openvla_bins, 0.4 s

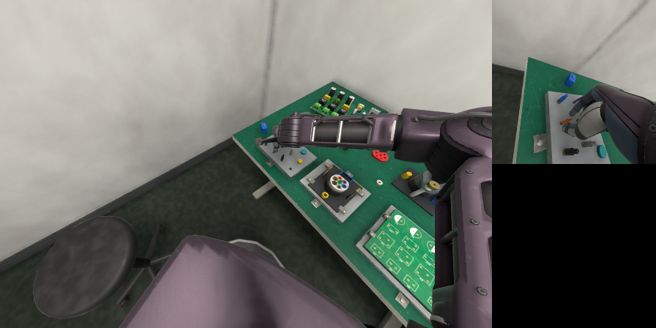R 103 -61 579, 0 54 84, 6 -84 54, 7, tips 13 25 105, 13 53 106, 5 37 62, -8 34 56, -18 33 50. Base. Camera 1255, 0 -54 -84

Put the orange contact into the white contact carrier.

128 128 128 128 128 128 2 128 134 128 129 123 128 128 128 128 128 128 128 128 128 128 128 128 128
